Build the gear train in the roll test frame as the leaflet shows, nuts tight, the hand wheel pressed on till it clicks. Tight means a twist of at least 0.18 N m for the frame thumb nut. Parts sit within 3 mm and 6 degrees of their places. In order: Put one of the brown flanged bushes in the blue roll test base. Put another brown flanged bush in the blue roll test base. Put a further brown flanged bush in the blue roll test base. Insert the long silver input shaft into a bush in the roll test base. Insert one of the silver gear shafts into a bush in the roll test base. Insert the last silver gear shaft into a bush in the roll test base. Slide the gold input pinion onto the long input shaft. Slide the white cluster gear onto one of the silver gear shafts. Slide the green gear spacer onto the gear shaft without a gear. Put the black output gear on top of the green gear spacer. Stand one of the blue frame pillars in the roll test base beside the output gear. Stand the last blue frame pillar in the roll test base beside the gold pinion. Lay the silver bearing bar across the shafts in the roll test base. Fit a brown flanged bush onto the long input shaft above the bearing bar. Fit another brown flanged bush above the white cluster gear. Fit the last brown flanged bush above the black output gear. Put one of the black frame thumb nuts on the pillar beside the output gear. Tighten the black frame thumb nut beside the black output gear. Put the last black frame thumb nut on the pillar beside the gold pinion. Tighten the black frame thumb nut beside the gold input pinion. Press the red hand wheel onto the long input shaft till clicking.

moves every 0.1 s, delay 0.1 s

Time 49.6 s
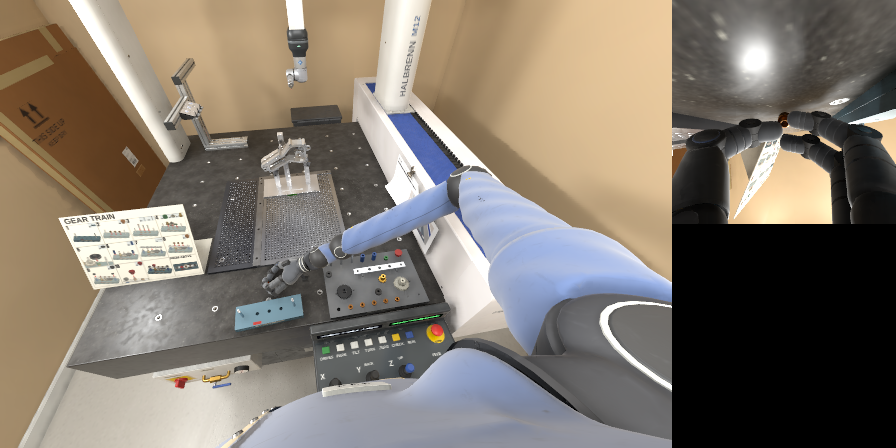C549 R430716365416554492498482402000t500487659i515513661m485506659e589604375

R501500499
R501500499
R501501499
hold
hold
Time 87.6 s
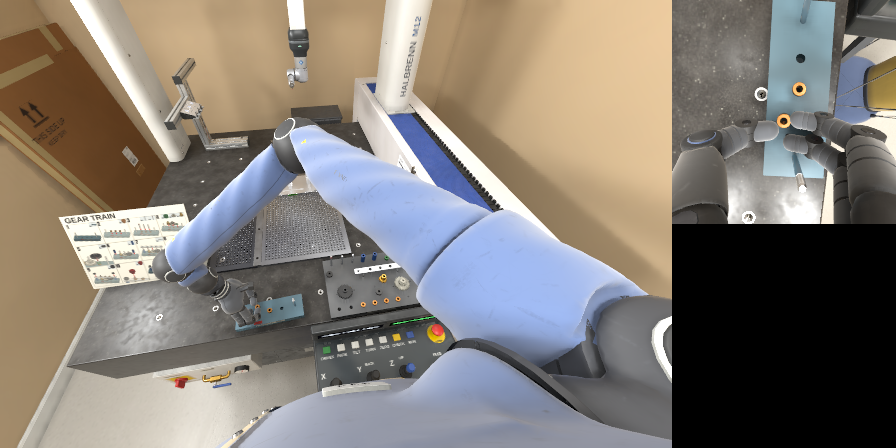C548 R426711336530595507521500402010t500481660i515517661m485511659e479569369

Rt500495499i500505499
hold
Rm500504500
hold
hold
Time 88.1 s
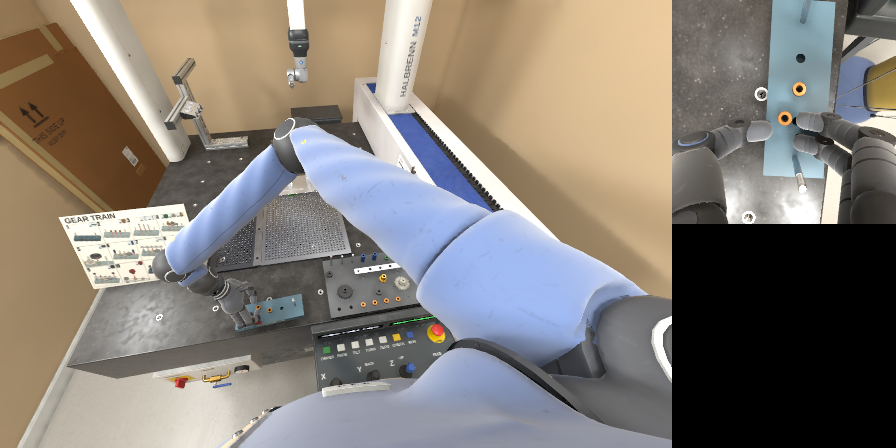C548 R426711336530595507521500402026t500475658i515523660m485523660e479569369

hold
R501498499499500503500
R501496499498500507500
R502493500498500512500
R502492499497500515500
R503492499496500514500
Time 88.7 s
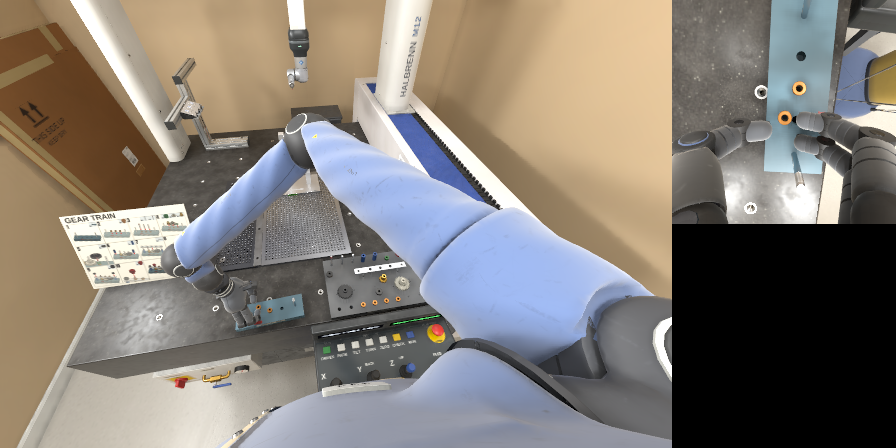C548 R426710336521598505521500402027t500474659i515523660m485524660e487568374

R502493499497500512500
R500495499498500510500
R500496498498500507500
R500498498498500504500
hold
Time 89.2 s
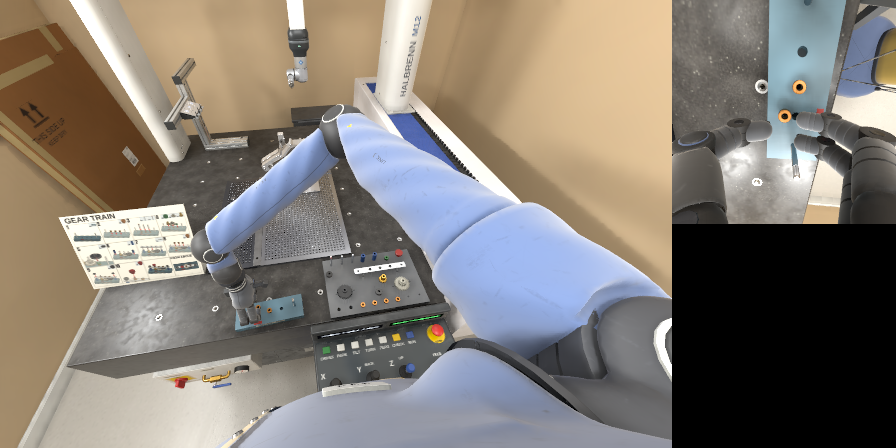C548 R426707336501600501521500402027t500474659i515523660m485524660e504567382

hold
R499499499
hold
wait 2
R501503499t500502500i500499500m500499500
R501507498
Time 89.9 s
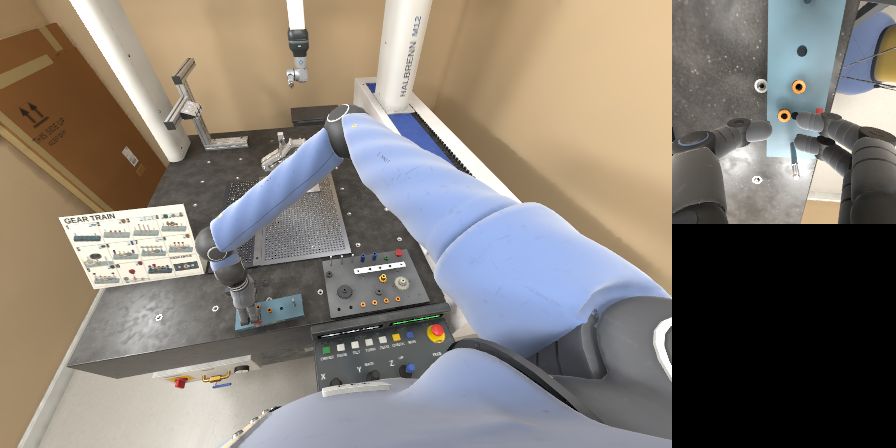C548 R426707336500600500521500402027t500475658i515523660m485524660e506568382

R501509498t500501500
R500507499
hold
R499500499
Rt500504500i500496500m500496500
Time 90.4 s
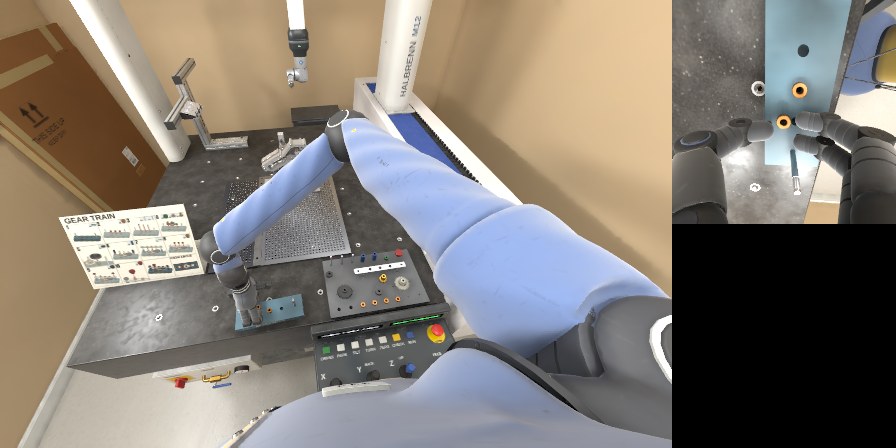C548 R426711336500600500521500402024t500476658i515523660m485523660e507571382

Ri500495500m500495500
Rt500504500i500495500m500495500
Rt500503500i500495500m500495500
Rt500503500i500495500m500495500
Rt500503500i500495500m500495500
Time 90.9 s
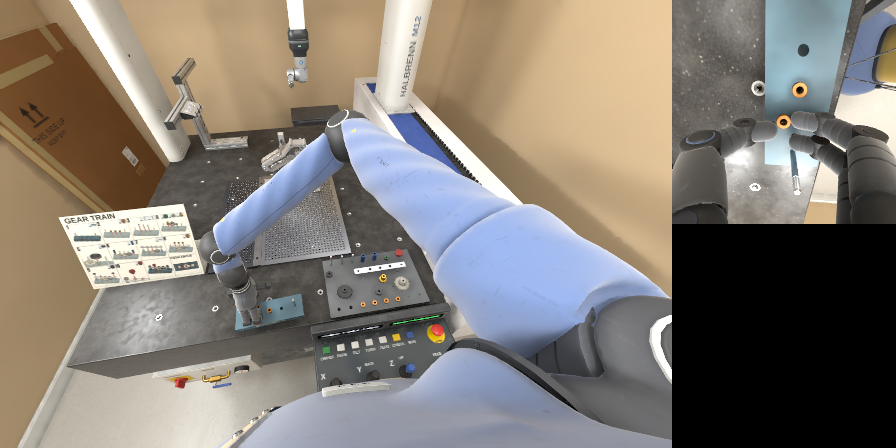C548 R426711336500600500521500402013t500481659i515516660m485516660e506571382

Rt500504500i500495500m500495500
Rt500499500i500501500m500495500
Rm500495500
Rt500501499i500499499m500500499
Rt500504498i500497499m500500499
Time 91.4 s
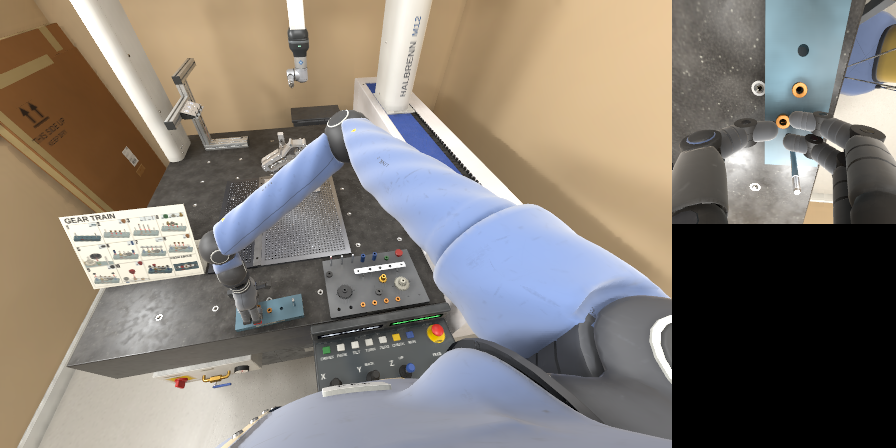C548 R426711336500600500521500402009t500481659i515515660m485509660e506571382

Ri500496499m500500499
hold
hold
R500491498t500504498i500496498
R500484497
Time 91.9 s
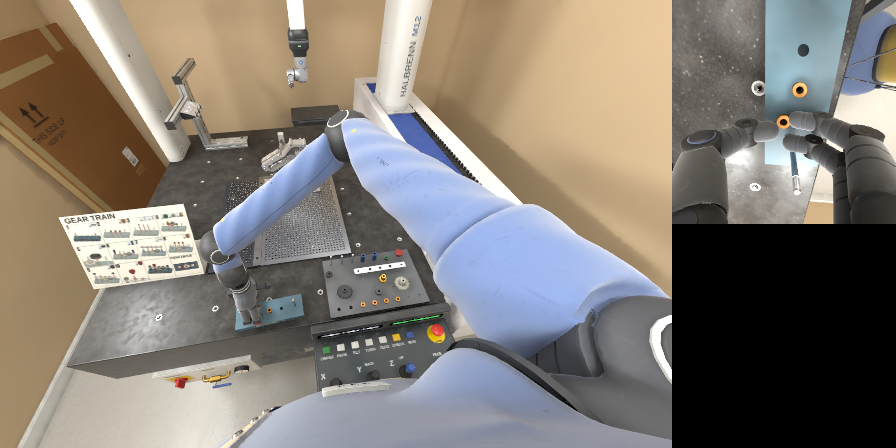C548 R426710336500600500521500402007t500482659i515515661m485510659e506571382

R499488491e496490500
R499498484e492500497
R499505487
R499508493
R499506498
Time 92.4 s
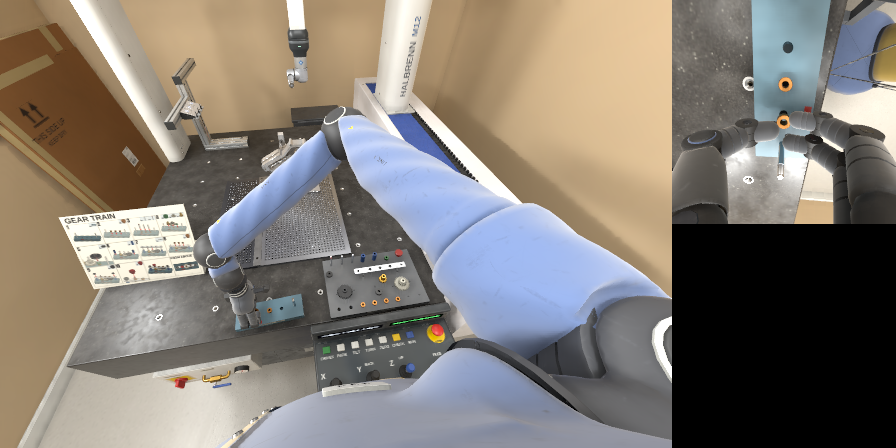C548 R426708331500600500521500402007t500483659i515515661m485509659e505569382

hold
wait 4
R500499499
hold
hold
hold
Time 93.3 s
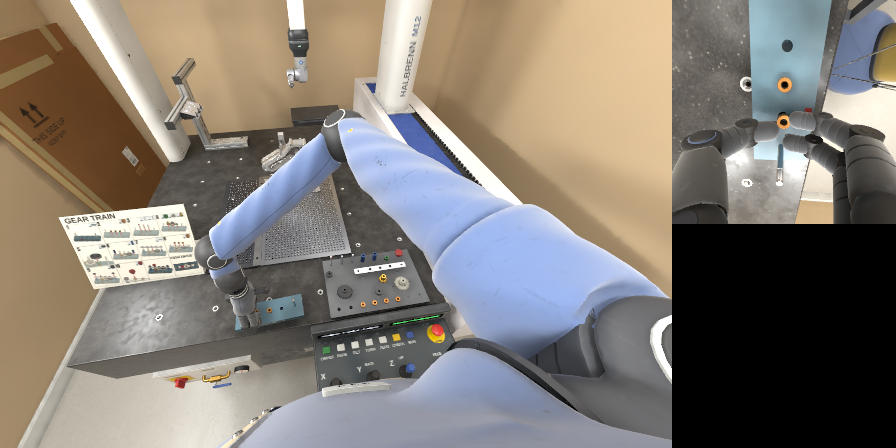C548 R426709331500600500521500402007t500483659i515515661m485509659e504570381

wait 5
R499500499
R499501500
R499501500
R499501499
hold
R499500499
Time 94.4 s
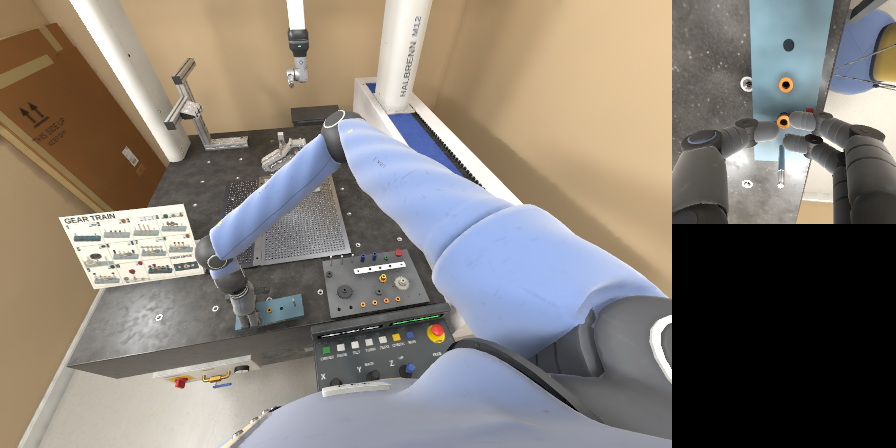C548 R426710331500600500521500402007t500483659i515515661m485509659e504571381

R500500499
R500501499
hold
R499500499
hold
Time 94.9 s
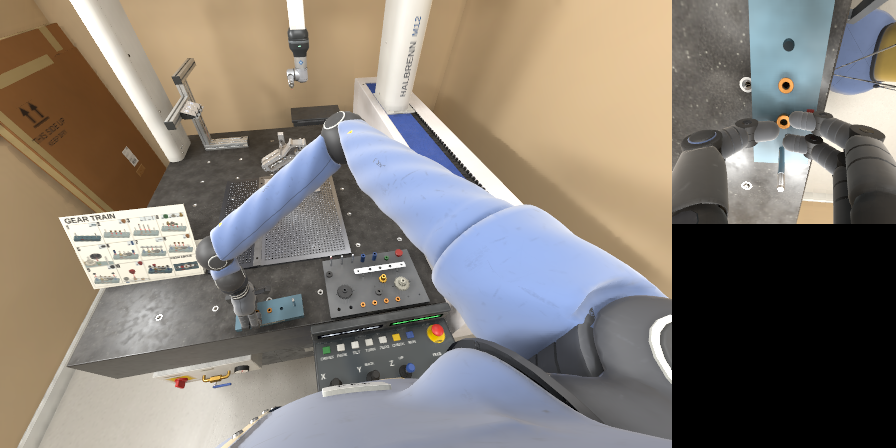C548 R426711332500600500521500402007t500483659i515515661m485509659e504571381

hold
hold
hold
hold
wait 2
R499500499
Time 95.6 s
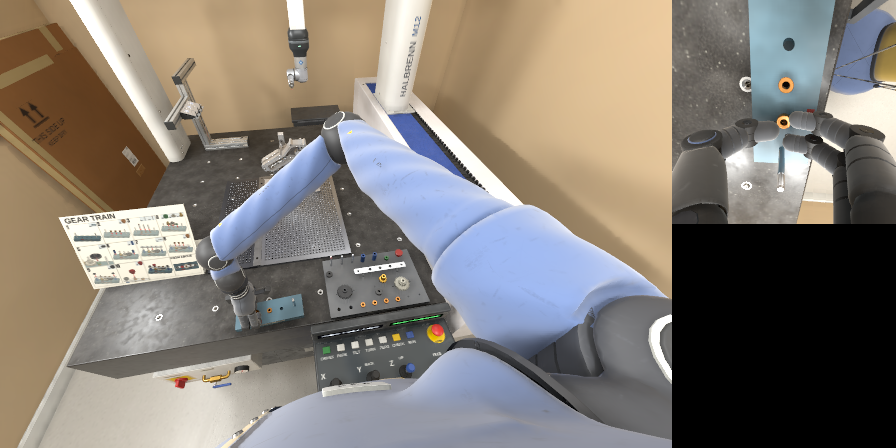C548 R426711332500600500521500402007t500483659i515515661m485509659e504571381

hold
hold
hold
Rt500503499i500495498m500499500
hold
hold
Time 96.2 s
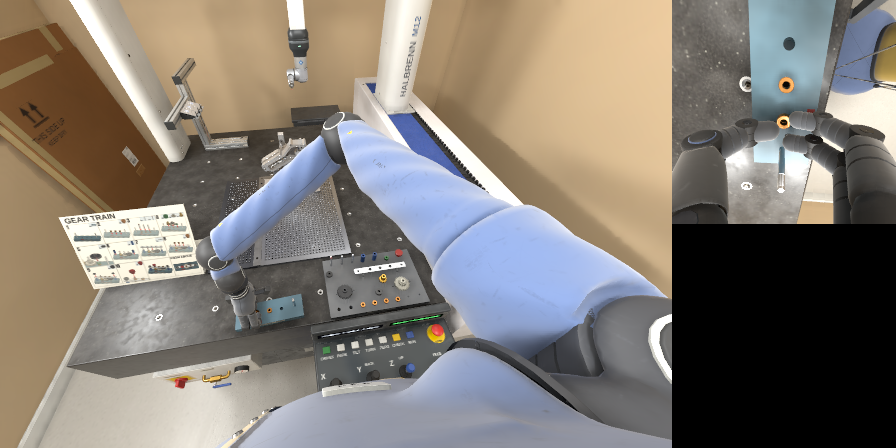C548 R426711332500600500521500402007t500483659i515515661m485509659e504571381

R500501499
R500503499t500502499i500497498m500501500
Rt500501500i500499500m500501500
Rt500499500i500501500
Rt500498500i500502500m500502500
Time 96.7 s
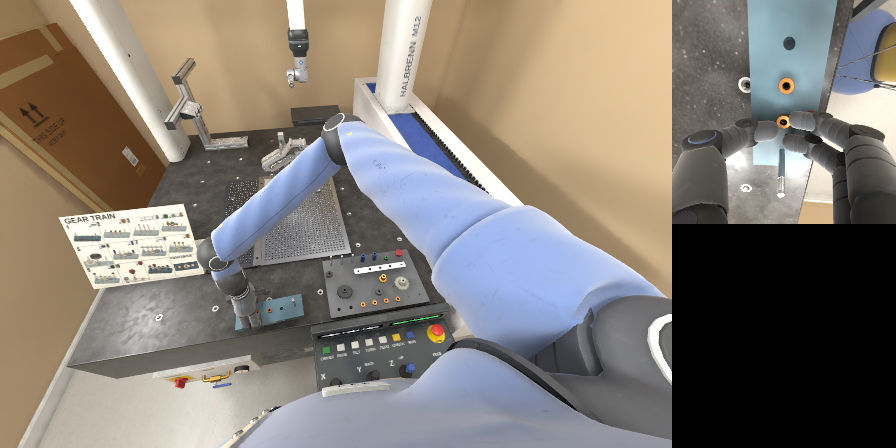C548 R426712332500600500521500402007t500483659i515515661m485509659e504572381

Rt500496500i500504500m500504500
Rt500495500i500505500m500505500
Rt500494500i500506500m500511501
Rt500497500
Rt500499499
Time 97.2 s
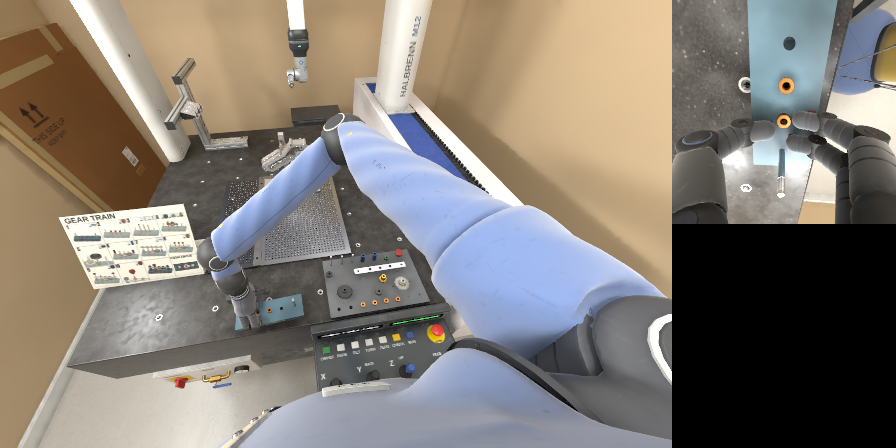C548 R426712332500600500521500402018t500477659i515520661m485515659e504572381

Rm500503500
hold
hold
Ri500500499
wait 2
R500486498
R503472499
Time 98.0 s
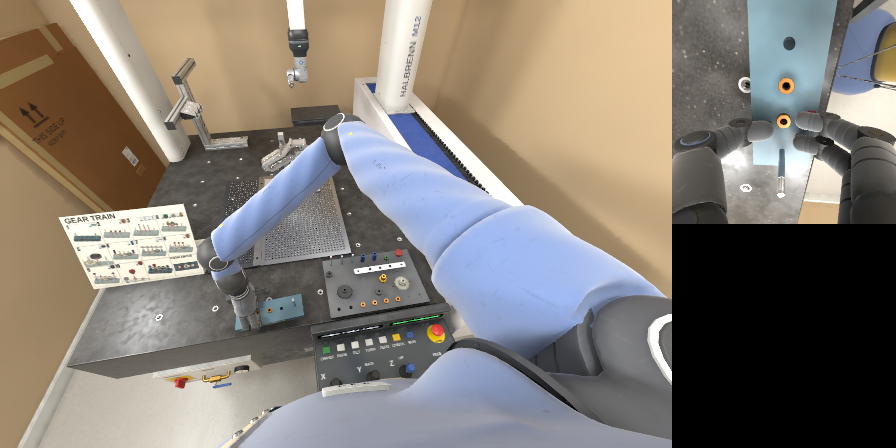C548 R426712332500600500521500402024t500476658i515522660m485522660e504572381

R512462501e513472508
R522461501500501500500e519470509
R525470501500507500500
R525483501500513499500
R529493502500516499500
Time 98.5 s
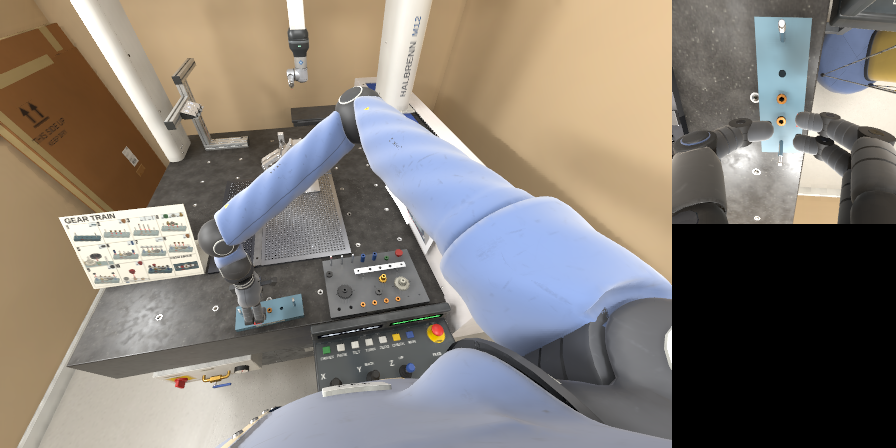C548 R435695333499600501514501401024t500476658i515522660m485522660e512560385

R534497503499517499500
R542499503499518499500
R546499504500518500500e546501508
R548499504500518500500e549500507
R548498504500518499500e549501505
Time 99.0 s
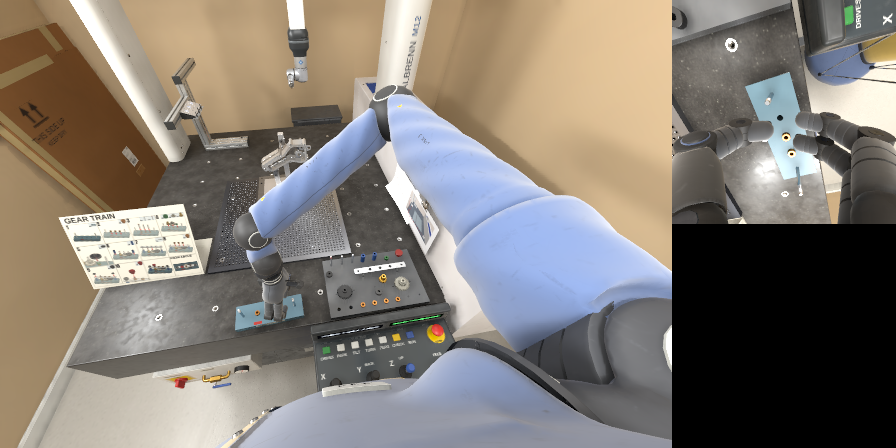C549 R456694334499600500482500402024t500476658i515522660m485522660e532560389

R548499504500518499500e550501503
R547499504500518499500e553501502
R547500504500518499500e555501500
R547499504500518500500e557500497
R548499504500518500500e560498495
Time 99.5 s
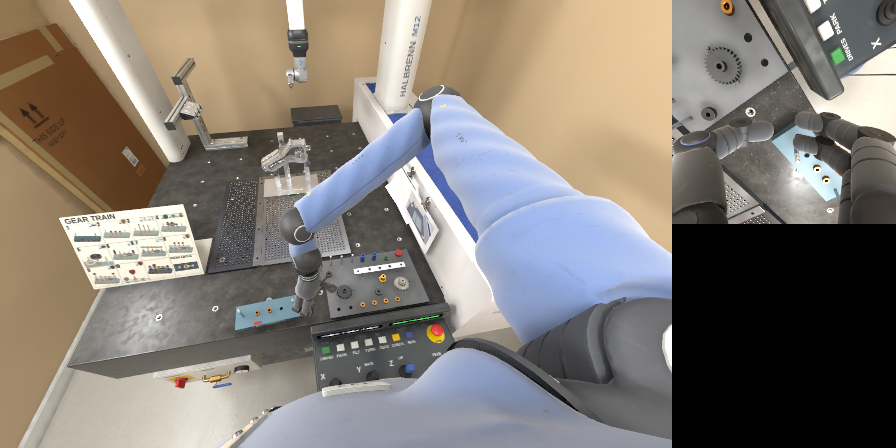C549 R482694337500600500450500413024t500476658i515522660m485522660e558562391

R548500504500518499500
R547498505500517499500
R545499503500517500500
R538501503500517500500e553500486
R532505502500516499500e542501488
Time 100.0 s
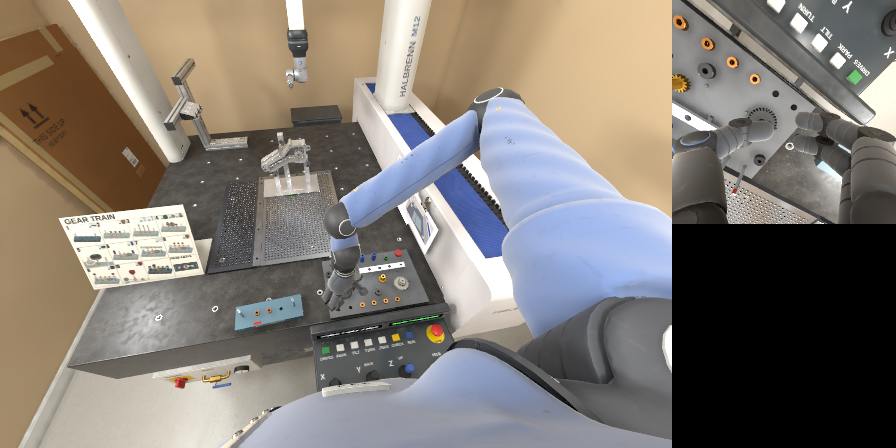C548 R507694340499600500425500434024t500476658i515522660m485522660e589561386

R531513503500515499500e541508485
R532521503500514500500e544513481
R524527502500509500500e531516485
R512527500500504500500
R502523499500502500500
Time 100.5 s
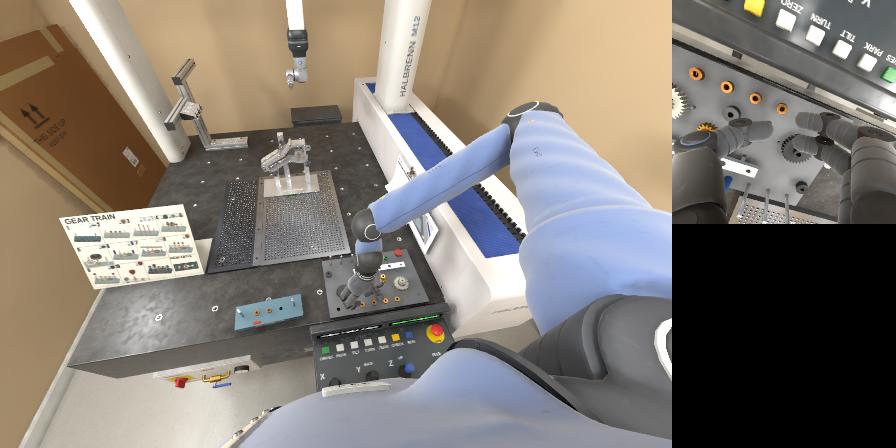C548 R522704342500600500412500452024t500476658i515522660m485522660e608565379

R499517499
R498508499
hold
R500499498
hold
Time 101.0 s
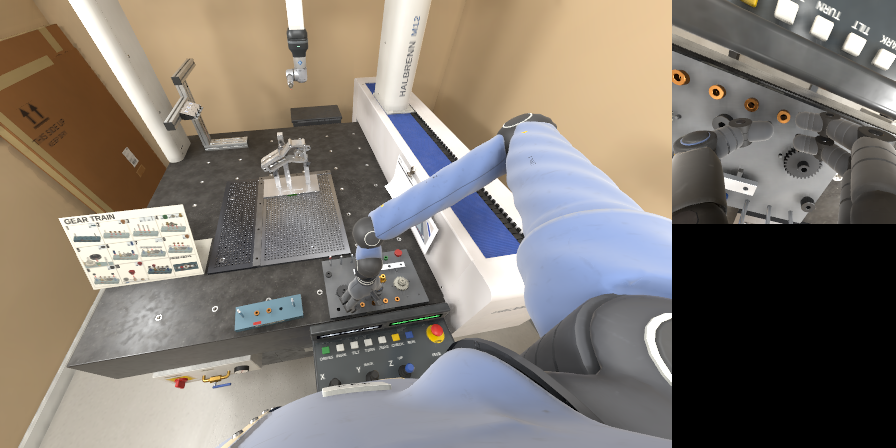C548 R522711341500600500411500454024t500476658i515522660m485522660e609571378

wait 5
R499498499
hold
hold
hold
R499503498
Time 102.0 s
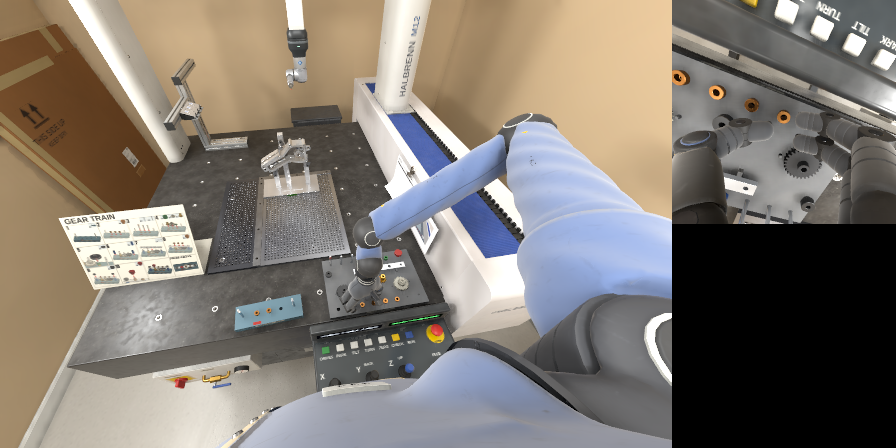C548 R522711341500600500411500454024t500476658i515522660m485522660e609571378

R499507498
R499508499
R499507499
hold
hold
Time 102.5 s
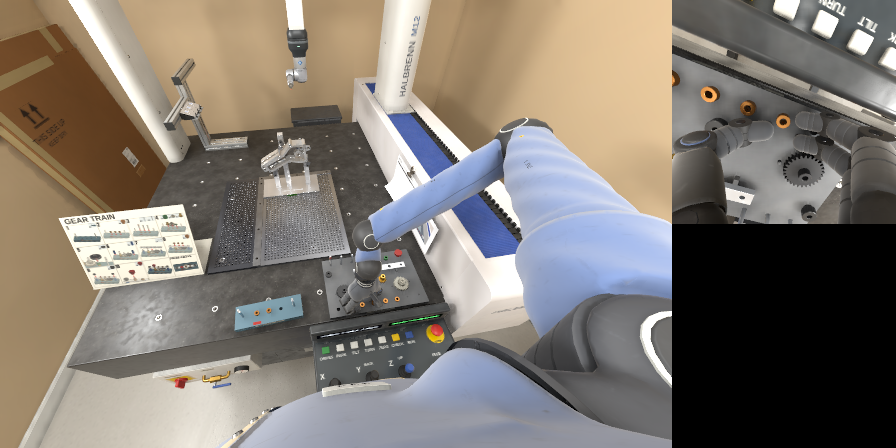C548 R522715341500600500411500453024t500476658i515522660m485522660e608574377

hold
Rt500505500i500495500m500495500
hold
Rm500495500
Rt500503500i500495500m500495500
Rt500503500i500495500m500495500
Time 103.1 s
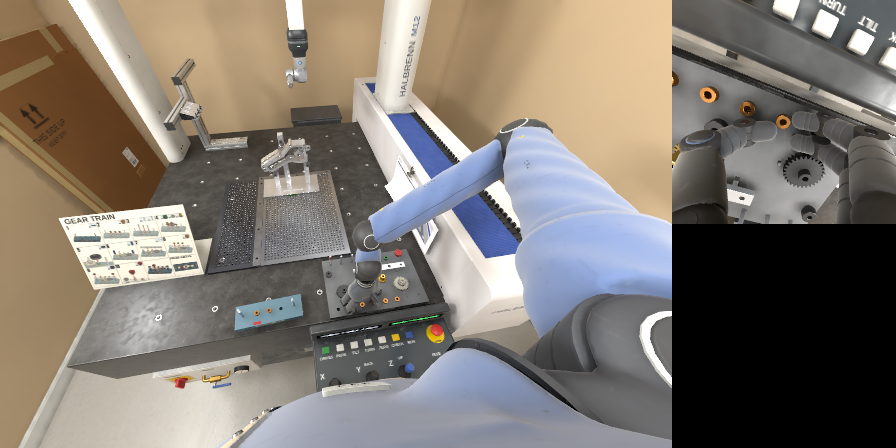C548 R522715341500600500411500454015t500481658i515518660m485518660e608574377

Rt500503500i500495500m500495500
Rt500499500i500499500m500495500
Ri500501500m500495500
Rm500495500
Rt500502500i500499500m500500499
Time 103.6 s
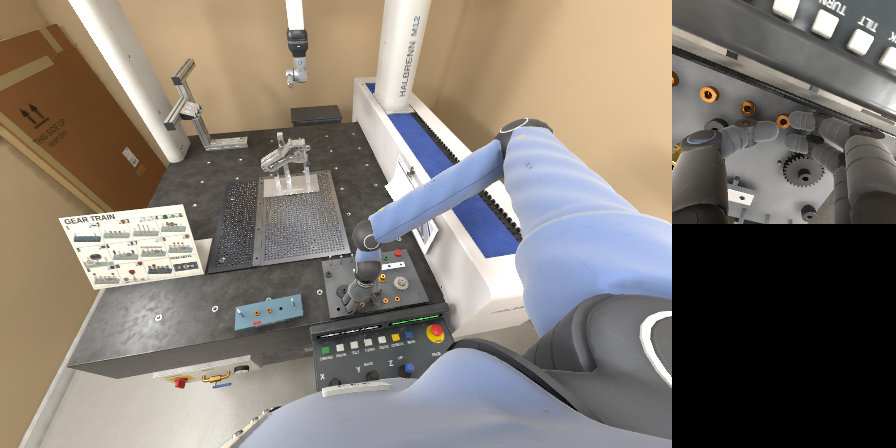C548 R522714341500600500411500454009t500482659i515515660m485510660e608574377

Rt500504499i500496499m500500499
Rt500504498m500500499
Rt500504498
Ri500496498
Rm500499500
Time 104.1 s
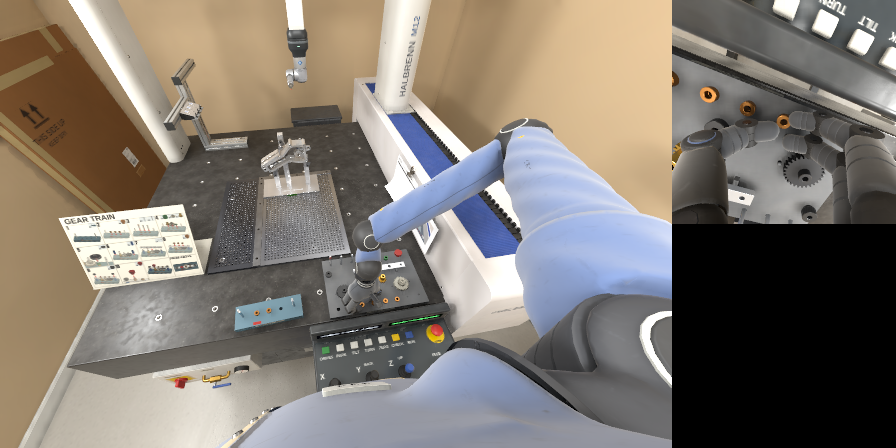C548 R522715341500600500411500454007t500483659i515515661m485509659e608574377

hold
hold
R499495499
R499490499
R498481499e502486501
